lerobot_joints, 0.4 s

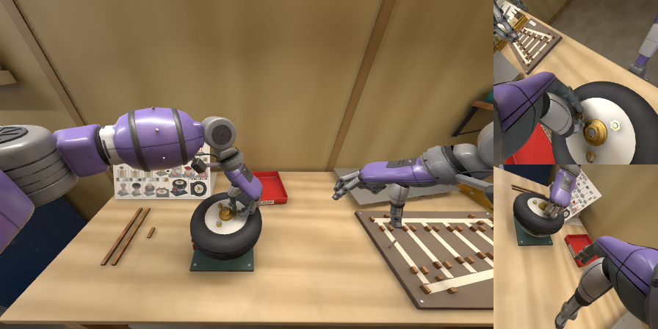R joints 48 64 -2 123 87 -87 -7, 416 -265 1070, 0 0 -100, 70 71 0, 96, tips 15 -12 123, 23 106 124, 6 106 125, -10 40 66. L joints 115 28 -94 92 106 -71 -43, 472 22 998, 6 26 -96, 24 93 27, 12, tips 15 -34 123, 24 -61 125, 7 -61 125, -10 -41 60. Torso joints 455. Base. Head 0 34. Camera 164 0 1359, 83 0 -56, 0 -100 0
{"right_j1.pos": 48.2, "right_j2.pos": 64.2, "right_j3.pos": -1.6, "right_j4.pos": 123.1, "right_j5.pos": 87.1, "right_j6.pos": -86.6, "right_j7.pos": -6.9, "right_grip.pos": 100, "right_thumb_x.pos": 15.3, "right_thumb_y.pos": -12.2, "right_thumb_z.pos": 122.9, "right_index_x.pos": 23.5, "right_index_y.pos": 106.0, "right_index_z.pos": 124.1, "right_middle_x.pos": 6.2, "right_middle_y.pos": 106.4, "right_middle_z.pos": 125.5, "right_ring_x.pos": -9.7, "right_ring_y.pos": 40.5, "right_ring_z.pos": 66.0, "left_j1.pos": 115.5, "left_j2.pos": 27.6, "left_j3.pos": -94.3, "left_j4.pos": 91.9, "left_j5.pos": 106.5, "left_j6.pos": -70.7, "left_j7.pos": -43.1, "left_grip.pos": 12, "left_thumb_x.pos": 15.4, "left_thumb_y.pos": -34.4, "left_thumb_z.pos": 123.5, "left_index_x.pos": 23.9, "left_index_y.pos": -61.2, "left_index_z.pos": 124.8, "left_middle_x.pos": 6.6, "left_middle_y.pos": -61.0, "left_middle_z.pos": 124.7, "left_ring_x.pos": -10.0, "left_ring_y.pos": -41.4, "left_ring_z.pos": 60.0, "t1.pos": 455.0, "forward.pos": 0.0, "left.pos": 0.0, "turn_left.pos": 0.0, "pan.pos": 0.1, "tilt.pos": 34.4}

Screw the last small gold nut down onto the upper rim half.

{"right_j1.pos": 48.2, "right_j2.pos": 64.1, "right_j3.pos": -1.7, "right_j4.pos": 123.1, "right_j5.pos": 87.0, "right_j6.pos": -86.6, "right_j7.pos": -7.0, "right_grip.pos": 100, "right_thumb_x.pos": 15.0, "right_thumb_y.pos": -12.0, "right_thumb_z.pos": 122.8, "right_index_x.pos": 23.4, "right_index_y.pos": 106.3, "right_index_z.pos": 124.5, "right_middle_x.pos": 6.7, "right_middle_y.pos": 106.8, "right_middle_z.pos": 125.3, "right_ring_x.pos": -9.7, "right_ring_y.pos": 40.5, "right_ring_z.pos": 65.9, "left_j1.pos": 121.4, "left_j2.pos": 31.7, "left_j3.pos": -101.8, "left_j4.pos": 104.6, "left_j5.pos": 86.8, "left_j6.pos": -60.8, "left_j7.pos": 22.0, "left_grip.pos": 17, "left_thumb_x.pos": 15.4, "left_thumb_y.pos": -31.8, "left_thumb_z.pos": 124.0, "left_index_x.pos": 23.9, "left_index_y.pos": -61.3, "left_index_z.pos": 124.8, "left_middle_x.pos": 6.6, "left_middle_y.pos": -62.7, "left_middle_z.pos": 125.7, "left_ring_x.pos": -9.9, "left_ring_y.pos": -40.2, "left_ring_z.pos": 65.2, "t1.pos": 455.2, "forward.pos": -0.2, "left.pos": -0.1, "turn_left.pos": 0.0, "pan.pos": 0.0, "tilt.pos": 34.4}
